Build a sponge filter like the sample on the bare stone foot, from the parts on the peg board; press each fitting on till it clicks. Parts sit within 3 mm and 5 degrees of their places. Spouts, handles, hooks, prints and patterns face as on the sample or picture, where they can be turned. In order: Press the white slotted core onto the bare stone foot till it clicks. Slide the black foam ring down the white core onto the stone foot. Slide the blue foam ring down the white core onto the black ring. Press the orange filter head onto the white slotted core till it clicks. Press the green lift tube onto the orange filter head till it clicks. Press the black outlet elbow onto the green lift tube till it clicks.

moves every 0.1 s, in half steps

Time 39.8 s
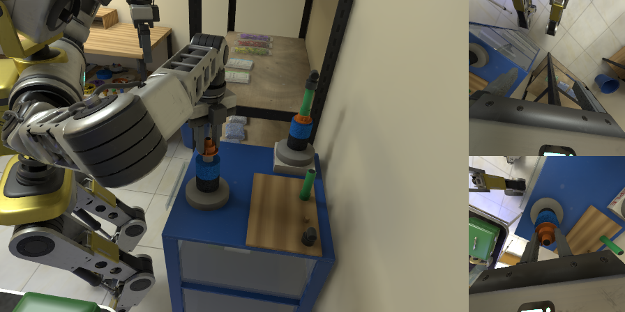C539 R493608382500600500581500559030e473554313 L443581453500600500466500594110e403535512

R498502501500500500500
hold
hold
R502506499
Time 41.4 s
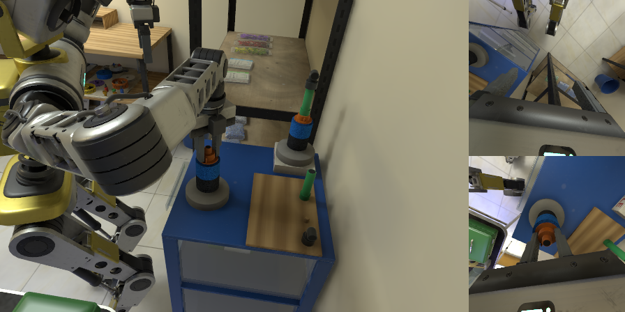C539 R493614383500600500581500559030e475557313 L444582453500600500466500594110e403535512

R499494498
hold
hold
R501494502500500500516
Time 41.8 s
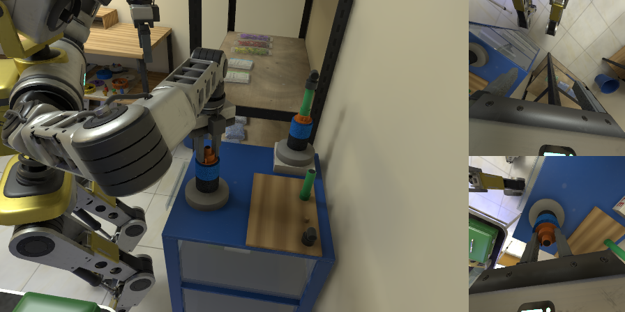C539 R493614382500600500581500559030e474557313 L444581453500600500466500594110e403535512

hold
R500496500
hold
R500496500500498500500e496490501
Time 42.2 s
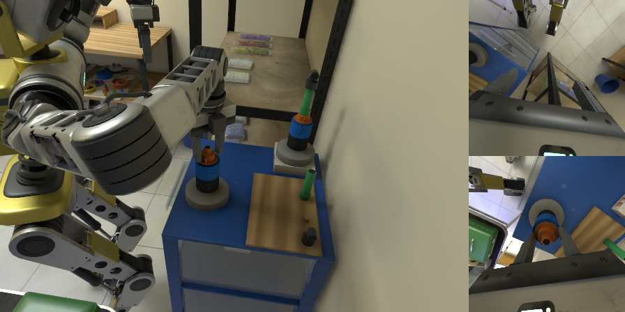C539 R493613382500600500581500559046e474557313 L443581453500600500466500594110e403535512

R504468499500490500500
R514440499500478500500
R547444500500466500500
R578466502500460500500
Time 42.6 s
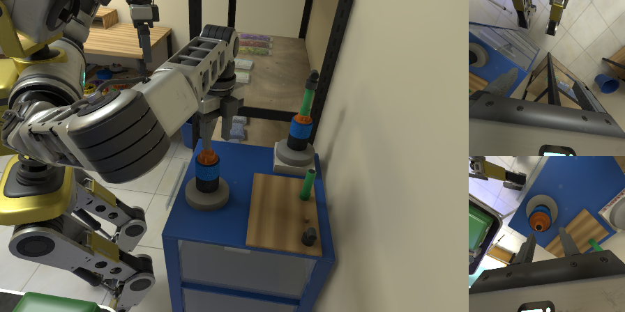C539 R500603382500600500568500573046e474554314 L443581453500600500466500594110e403535512

R597498500500462500500
R602522500500466500500e529508536
R603532498499470498500
R604534500499470498497
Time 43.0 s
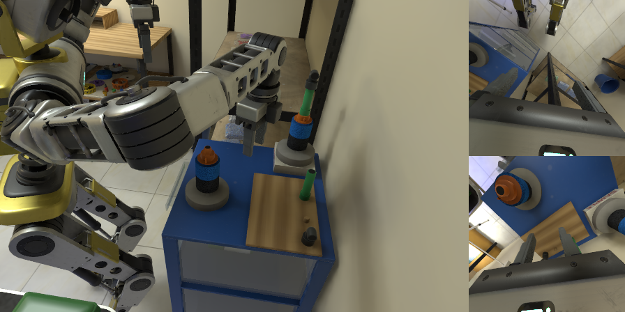C539 R521607382500600500548500588046e480555322 L443581453500600500466500594110e403534512

R603536501499470498497
R603536501500470497500
R603534498500470497500
R602534500500472500500
